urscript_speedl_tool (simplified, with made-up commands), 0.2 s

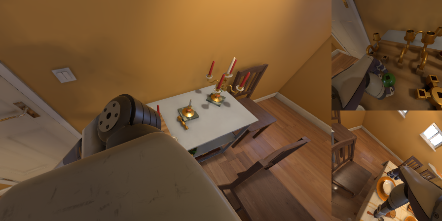R 557 279 -260, 0 100 0, 92 0 40, 96, tips 15 -12 123, 21 106 124, 4 106 125, -13 107 122, -28 104 102. L -224 788 364, 20 88 42, 92 -1 -39, 23, tips 15 -20 124, 15 -73 125, 7 -43 71, -10 -40 63, -21 -40 57. Base. Head 66 50. Camera 1600, 0 77 64, 100 0 0

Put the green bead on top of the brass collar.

right: speedl(in_tool([0.000, 0.000, 0.000, 0.00, 0.00, 0.00]), a=5)
right: rq_move(0)
right: set_thumb([0.000, 0.000, 0.000])
right: set_index([0.000, 0.000, 0.000])
right: set_middle([0.000, 0.000, 0.000])
right: set_ring([0.000, 0.000, 0.000])
right: set_little([0.000, 0.000, 0.000])
left: speedl(in_tool([0.089, 0.022, -0.096, -0.04, 0.00, 0.07]), a=5)
left: rq_move(233)
left: set_thumb([0.001, -0.006, -0.001])
left: set_index([0.000, 0.005, -0.001])
left: set_middle([0.000, 0.000, -0.013])
left: set_ring([0.000, 0.000, -0.007])
left: set_little([0.001, -0.005, -0.007])
set_base([0.000, 0.000, 0.00])
set_head([0.00, 0.00])
